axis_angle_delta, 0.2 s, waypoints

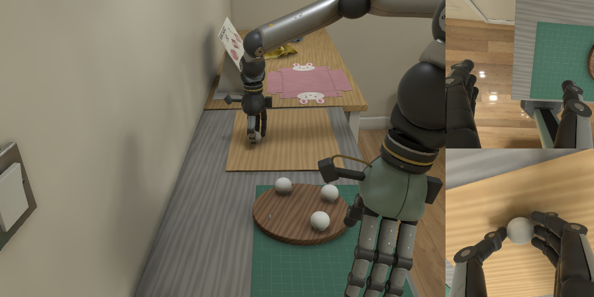R 661 -424 34, 0 0 -100, -16 -99 0, 37, tips 0 -27 144, 23 24 146, 0 28 146, -23 25 146. L 485 345 221, 26 -1 -97, 0 -100 1, 126, tips 0 76 145, 23 -74 147, 0 -74 147, -23 -74 147. Base. Camera 599 802 617, 12 -88 -45, -99 -10 -7

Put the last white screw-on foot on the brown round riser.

right position: 0.0 0.1 1.6; rotation: -0.05 0.14 -0.99 0.4; gripper: 2.1; thumb: 0.0 0.9 -0.2; index: 0.0 -0.4 -0.1; middle: 0.0 -0.8 -0.2; ring: 0.0 -0.4 -0.1
base: 0.0 0.0 0.0
